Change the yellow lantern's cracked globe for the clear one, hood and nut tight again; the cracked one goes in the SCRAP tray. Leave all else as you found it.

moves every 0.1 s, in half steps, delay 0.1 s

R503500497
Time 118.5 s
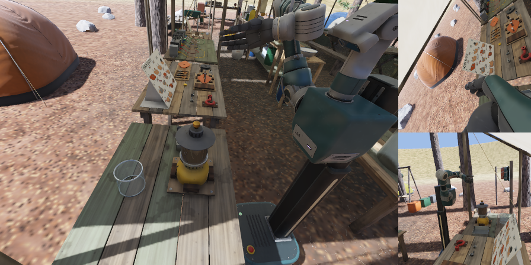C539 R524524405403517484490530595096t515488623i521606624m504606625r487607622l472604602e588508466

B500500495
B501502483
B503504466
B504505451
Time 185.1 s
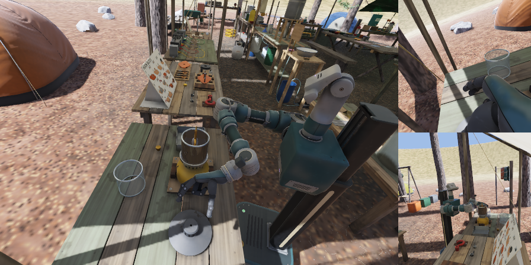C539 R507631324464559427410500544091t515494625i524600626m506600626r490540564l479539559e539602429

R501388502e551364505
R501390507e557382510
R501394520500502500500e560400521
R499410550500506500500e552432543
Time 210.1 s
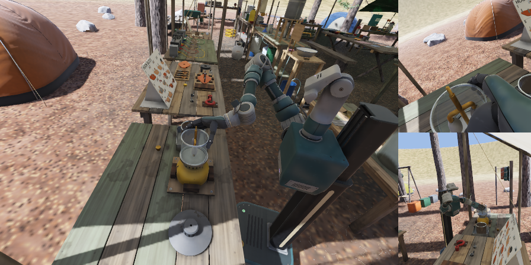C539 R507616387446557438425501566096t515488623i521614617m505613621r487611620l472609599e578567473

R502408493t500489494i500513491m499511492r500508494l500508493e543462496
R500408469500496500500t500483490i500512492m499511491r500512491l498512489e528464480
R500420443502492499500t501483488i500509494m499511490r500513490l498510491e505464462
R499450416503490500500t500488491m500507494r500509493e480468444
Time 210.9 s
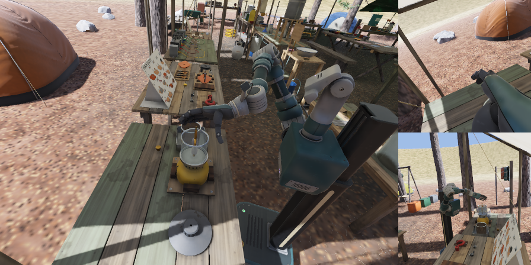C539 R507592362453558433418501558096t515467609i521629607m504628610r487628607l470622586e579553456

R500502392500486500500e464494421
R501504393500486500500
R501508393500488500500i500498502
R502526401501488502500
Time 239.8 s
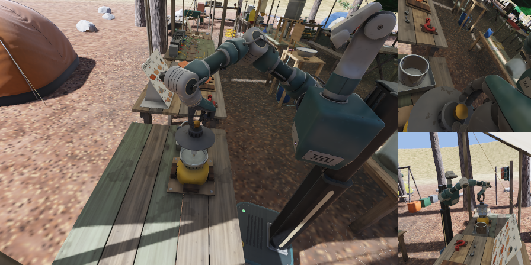C539 R506596386496600503563500577036t515521624i524572625m506573625r490540566l479539560e548535420

R498498501500392503500e497516564
R500498500501390502500e512490562
R500498500501390502500e534456558
R500496500501392502500
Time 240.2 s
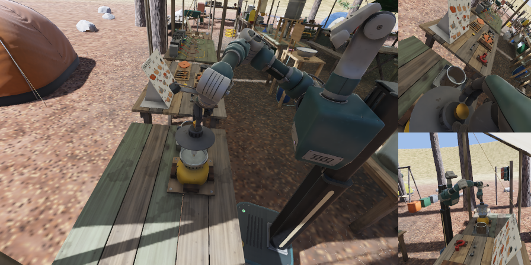C539 R505597387494600498487501599036t515521624i524572625m506573625r490540566l479539560e549536433

R500498500501392502500
R497498500500392500500
R499500498502390499500
R500500497502390499500
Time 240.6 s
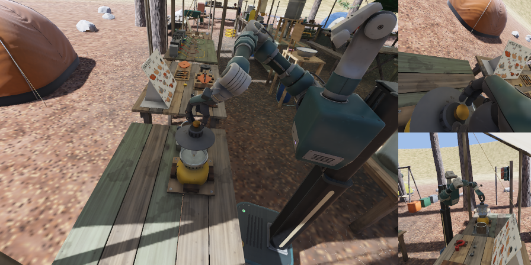C539 R505596386497600495419500559036t515521624i524572625m506573625r490540566l479539560e556533450

R500500497500394500500
R499500498500398500500
R499500498500408500500
R497500497498426501500
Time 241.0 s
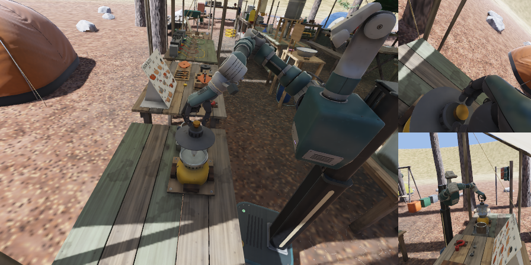C539 R505596386501600495401500483036t515521624i524572625m506573625r490540566l479539560e562543468

R499500496498450501500
R500500497500476500500
hold
hold
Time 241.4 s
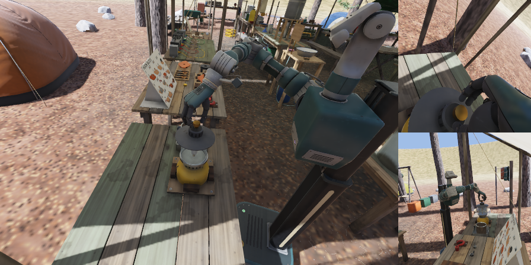C539 R505596386502600495416499446036t515521624i524572625m506573625r490540566l479539560e563550474

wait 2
Rt500502500i500499500m500499500
Rt500504500i500496500m500496500
Rt500504500
Rt500504500i500496500m500496500
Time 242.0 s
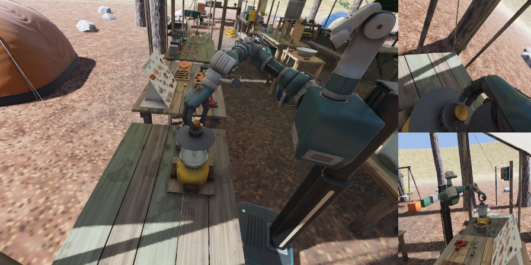C539 R505596386503600495416499446032t515523624i524570625m506571625r490540566l479539560e563550474

Rt500504500i499496500m500496500
Rt500499500
Rt500498500i500496500m500496500
Ri500496501m500496501
Ri500496500
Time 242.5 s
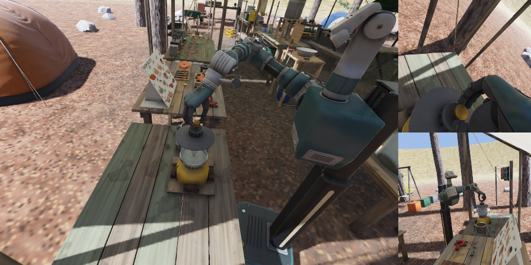C539 R505596386503600495416500446027t515524624i523565625m506566625r490540566l479539560e563550474

Ri500498500m500496500
Ri500501500m500495500
Rm500494500
Rt500505499i500497499m500498499
Rt501511498i499493498m500496497r500500498l500500498
Rt501517496i499490497m500493496r500500497
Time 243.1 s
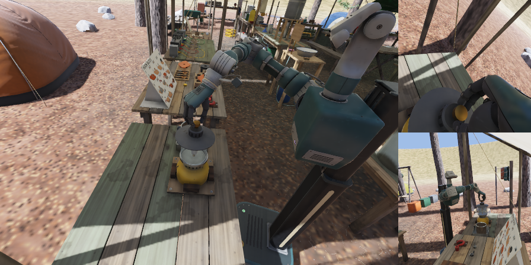C539 R505596386502600495416499446023t515524624i524563625m506561626r490540566l479539560e563550474

Rt501513497i499493498m500494497l501500497
R502500496500502500500r500500497
R503500497500522500500r500500497l501501497
R503500497500544500500
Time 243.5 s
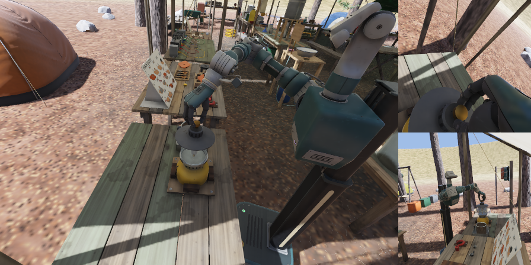C539 R505596386503600495414500449021t515526624i524562625m506561625r490540563l479539557e563550474

R503500497500570500500r500500497l500500498
R503500497499588498500t502512497i498493498m500493497r500500497l500500498e481462451
R503500497500602500500t503514497i498492498m500492497l500500498
R505500496500610500500t503516496i498491497m500491496r500501497l500501498
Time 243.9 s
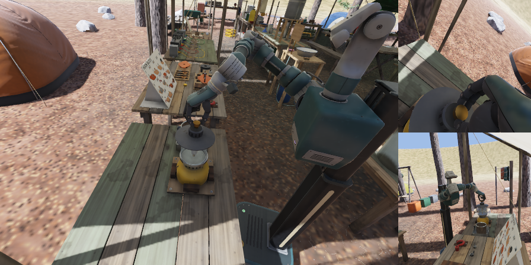C539 R505596387500600493400500501021t514526624i524562625m506561625r490540559l479540554e561543468

R505500496500614500500t503517496i498490497l500501498
R505500496500614500500
R506502495502614499500r499501499l500501499e471478395
R506502495500616497500e483474393
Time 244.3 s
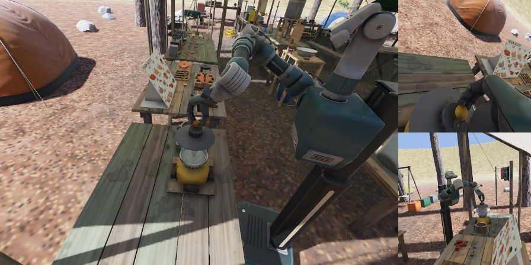C539 R505596387495600495434500575021t514526624i524562625m507561625r490541557l479541551e554536448

R505502493499616498500e472514415
R505502493500614500500r500502499e464542434
R503502495500614497500e480522434
R505504493500614497500e498494430
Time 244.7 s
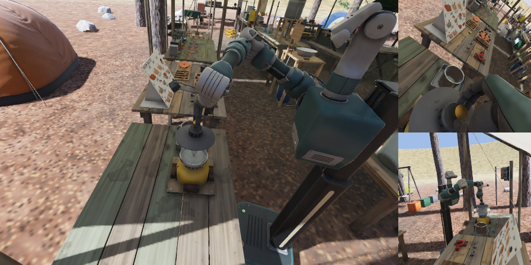C539 R506596387493600500512501599021t514526624i524562625m507561625r490542556l478542551e548537431

R505504493499616498500e504490438
R503504495497616500500e500498456
R501502494497614500500m499493497
R501502494497614500500e479540525
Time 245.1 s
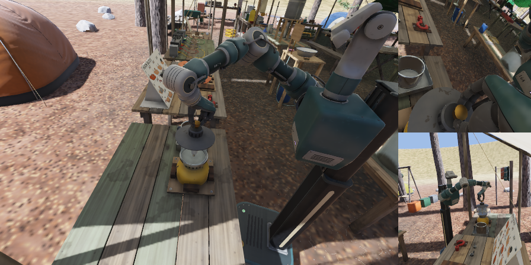C539 R506596386495600505583501556021t515526624i524562625m507561625r490543556l478542551e548535418

R502502496497614500500e473562565
R500502497497616500500e477572593
R500502497497616500500e492556602
R502502499497616500500
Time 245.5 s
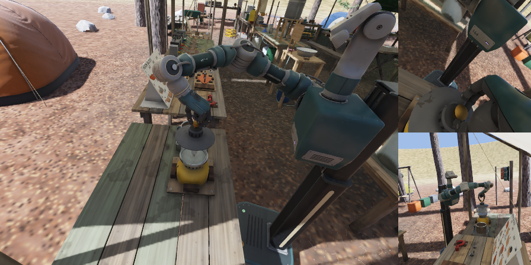C539 R506596386500600506597501475020t515526624i523562625m506560625r490543556l478542551e544545430

R502502499497616500500e527504607
R500502500498616501500
R500502500498614501500
R500502500497614503500
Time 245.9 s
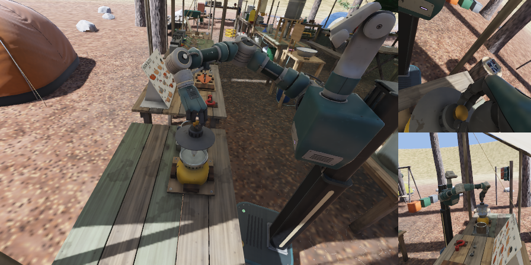C539 R505596386505600504545501411021t514526624i523562625m506561625r490543556l478542551e550546451

R500502500497600503500
R502500499497578503500
R502502499498548501500
R502502499498520501500t505518495m500493498
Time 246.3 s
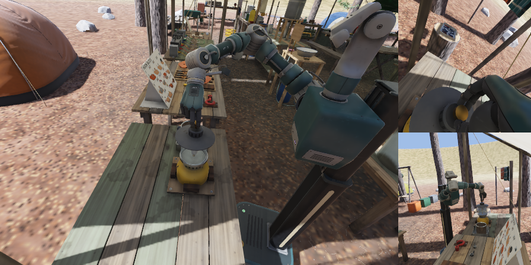C539 R505596386505600499481500402021t514526624i523562625m506561625r490543556l478542551e562537464

hold
R503502497500500500500
Rt504517496
R503502497500498500500t502508498i499495499m500497499
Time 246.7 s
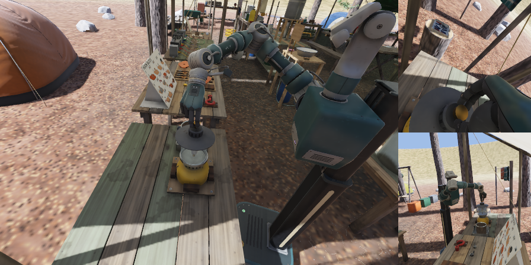C539 R505596386506600498476500403021t514526624i523562625m506561625r490543556l478542551e563535465

R503502497501494502500t499500500i500501500m500500499
R503502497501486502500t500499500m500501500
R503502497500478500500t500498500i500501500m500502500
R503500497500462500500t500498500i500502500m500502500
